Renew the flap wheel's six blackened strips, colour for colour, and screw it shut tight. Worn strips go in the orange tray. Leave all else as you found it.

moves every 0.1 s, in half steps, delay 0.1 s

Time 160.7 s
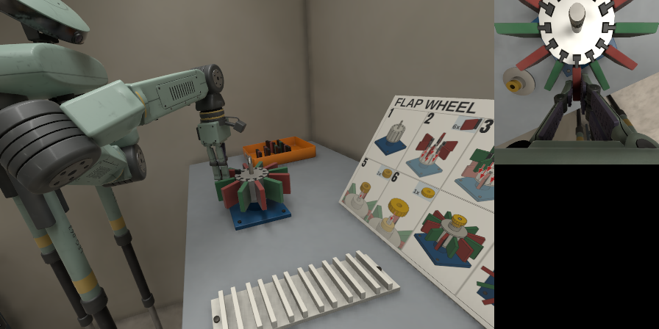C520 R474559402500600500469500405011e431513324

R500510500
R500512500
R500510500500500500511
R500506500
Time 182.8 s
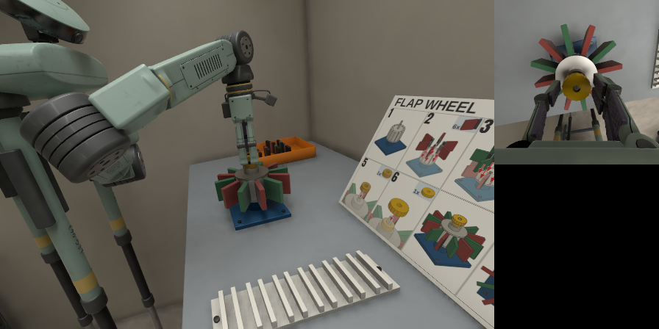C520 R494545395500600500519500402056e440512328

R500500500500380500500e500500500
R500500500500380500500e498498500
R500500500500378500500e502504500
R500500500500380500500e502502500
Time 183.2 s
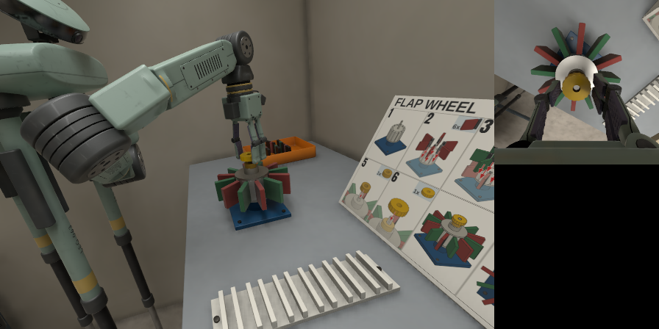C520 R494545395500600500587500451056e440512328

R500500500500378500500e494492500
R500500500500378500500e494492500
R500500500500382500500e502502500
R500500500500380500500e502502500
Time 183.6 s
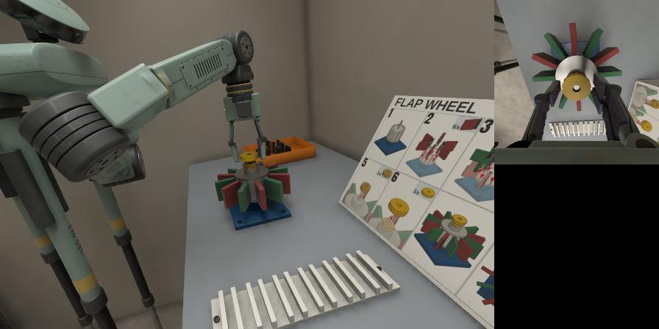C520 R494545395500600500594500534056e440512328

R500500500500380500500e498498500
R500500500500380500500e502502500
R500500500500380500500e502504500
R500500500500382500500e500500500
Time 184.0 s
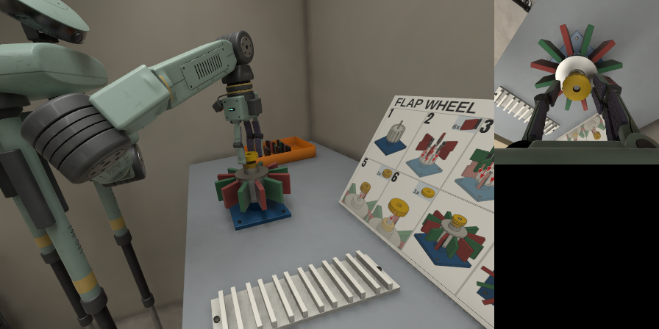C520 R494545395500600500535500594056e440512328

R500500500500384498500e502504500
R500500500500396498500e498496500
R500500500498418500480
R500500500498452500500e506506500
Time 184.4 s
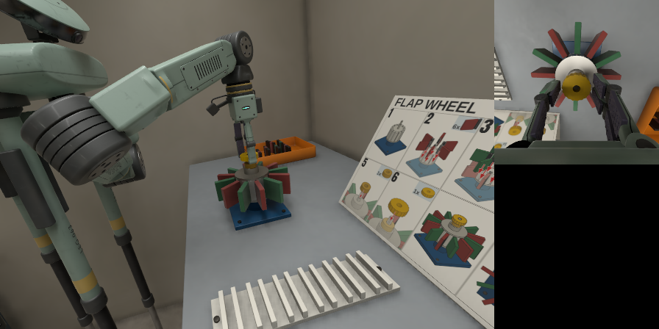C520 R494545395500600500463500593054e441513328

R500500500500482500500
R500500500
R500500500500500500500
hold
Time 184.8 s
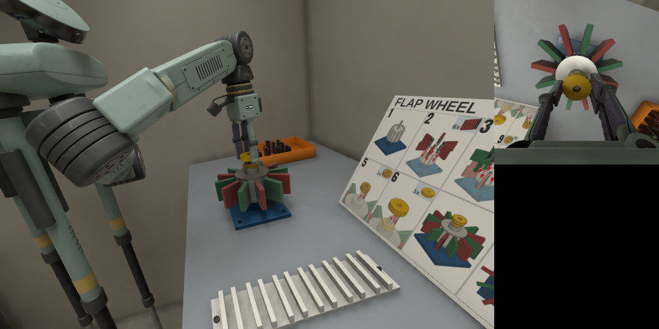C520 R494545395500600500455500590046e441513328

hold
hold
R500500500500532500500
R500500500500566500500
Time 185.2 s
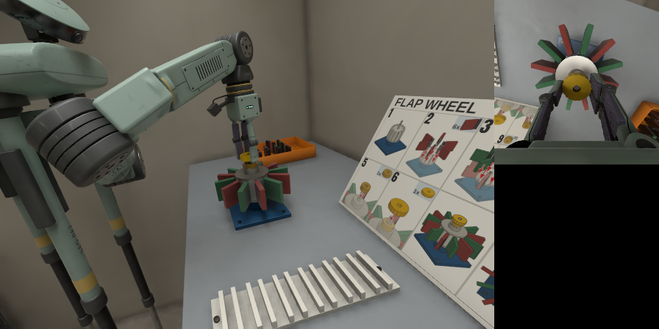C520 R494545395500600500462500593045e440512328

R500500500500594500500
R500500500500610500500e478468506
R500500500500616500500e492490502
R500500500502618500500e502506498
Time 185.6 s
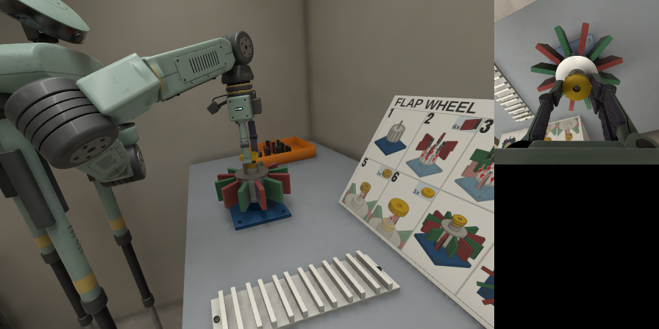C520 R494545395500600500536500593045e437506329

R500500500502618500500e500502498
R500500500500618500500e498498500
R500500500500622498500e500502500
R500500500500622498500e498500500
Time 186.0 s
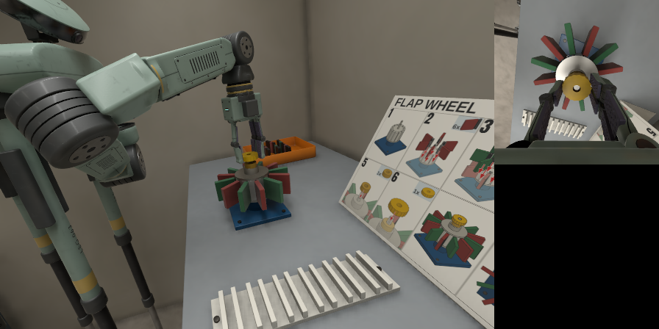C520 R494545395500600500594500534045e437507329

R500500500500618498500e498498500
R500500500500618498500e500502498
R500500500500620498500e502506498
R500500500500622498500e498498500
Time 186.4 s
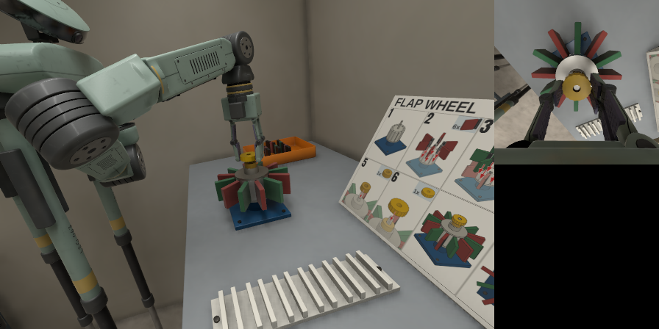C520 R493546395500600500587500450045e437507329

R502500500500618498500e494492502
R502500500500618498500e498498500
R502500500500620500500e504508498
R500500500500618500500e502502500
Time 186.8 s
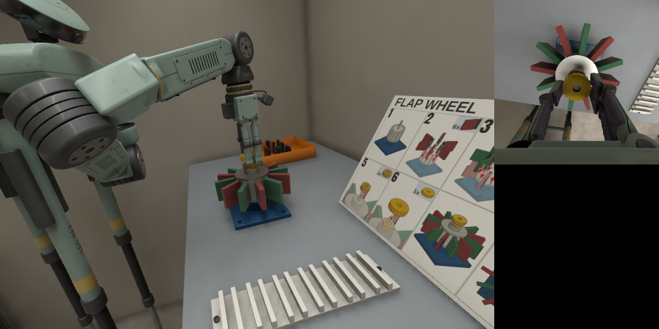C520 R493546395500600500520501402045e437507329

R500500500500620500500e498494502
R500500500500620500500e500498502
R500500500500620500500e500498502
R500500500500620500500e502502500
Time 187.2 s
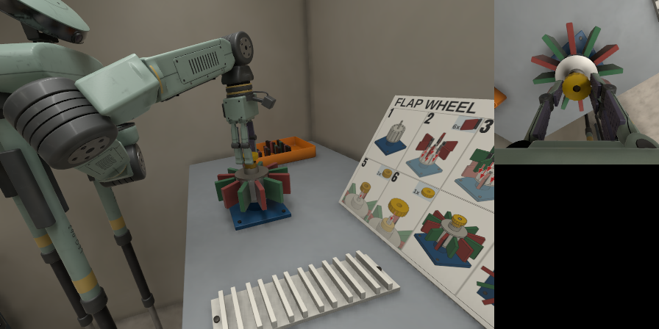C520 R494546395500600500438500422045e436507329

R500500500500618500500e502500500
R500500500500618500500e504504500
R500500500500604500500e498496502
R500500500500584500510e496496500
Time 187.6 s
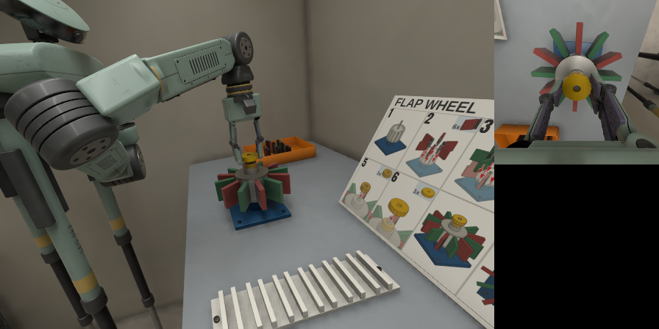C520 R494546395500600500400500491045e437507329

R500500500500550500500
hold
hold
R500500500500494500500
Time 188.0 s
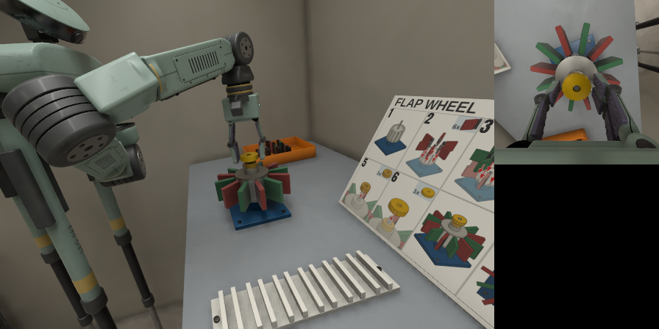C520 R494546395500600500401500513056e436506329

R500500500500468500500
R500500500500438500500
R500500500500410500500e522536494
R500500500500392500500e516526496
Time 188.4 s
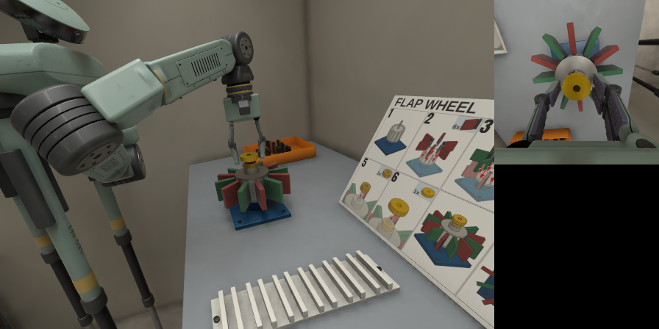C520 R494546395500600500404500473056e439511328

R500500500500382500500e506508500
R500500500498378500500e500498500
R500500500498382500500e502502500
R500500500500380500500e502502500
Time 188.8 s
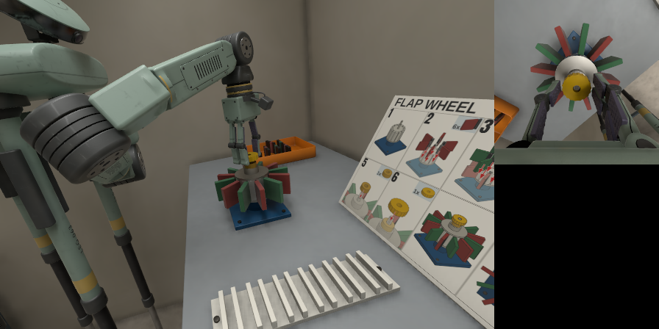C520 R494546395500600500457500410056e440512328

R500500500500380500500e498498500
R500500500500380500500e500500500
R500500500500380500500e502504500
R500500500500380500500e500500500
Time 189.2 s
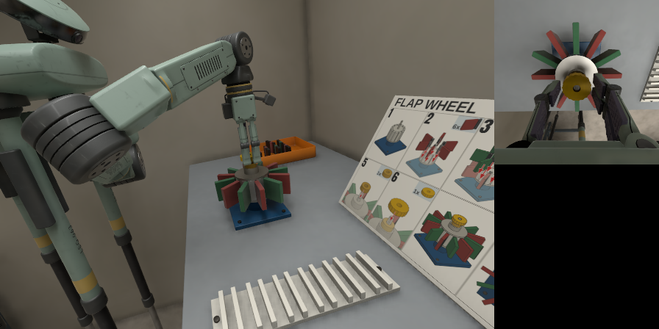C520 R494546395500600500541500409056e440513328

R500500500500382500500e494492500
R500500500500382500500e496494500
R500500500500380500500e502502500
R500500500500378500500e498498500
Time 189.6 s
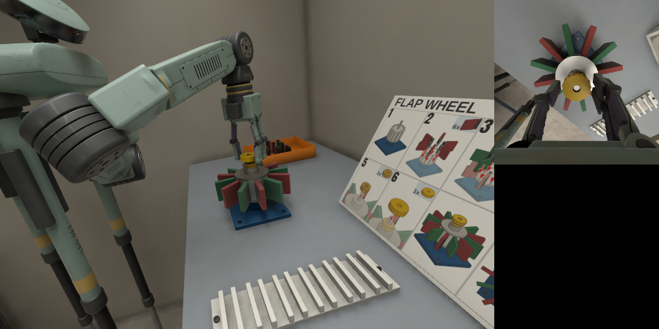C520 R494546395500600500595500470056e440512328

R500500500498378500500e500498500
R500500500498380500500e504504500
R500500500500378500500e502502500
R500502500500380500500e496498500
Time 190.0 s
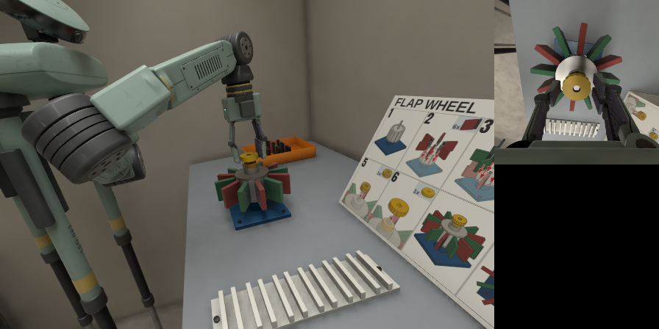C520 R494546395500600500584500555056e440512328

R500500500500382500500e500502500
R500500500500380500500e502504500
R502500500500382500500e500498500
R500500500498382500500e502500500
